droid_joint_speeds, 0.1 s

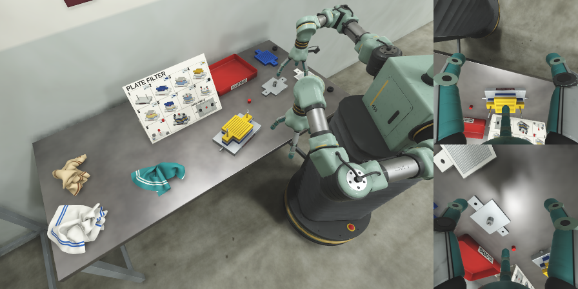R joints 81 86 -69 129 -126 124 115, 320 -414 142, 0 0 -100, 41 91 0, 142, tips 0 -79 146, 69 40 147, -69 39 147. L joints 94 21 -73 105 -133 137 112, 443 55 211, 0 0 -100, 22 98 0, 142, tips 0 82 147, 71 -41 147, -71 -41 147. Torso joints 354. Base. Camera 705 561 913, 3 -57 -82, -100 2 -5

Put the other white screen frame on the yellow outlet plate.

[-0.13, 0.53, -0.13, 0.12, 0.06, -0.33, 0.31, 0.01, 0.000, 0.000, 0.000, 0.000, 0.000, 0.000, 0.000, 0.000, 0.000, 0.00, 0.00, 0.00, -0.01, 0.00, 0.00, 0.00, 0.00, 0.000, 0.000, 0.000, 0.000, 0.000, 0.000, 0.000, 0.000, 0.000, 0.000, 0.000, 0.000, 0.00]
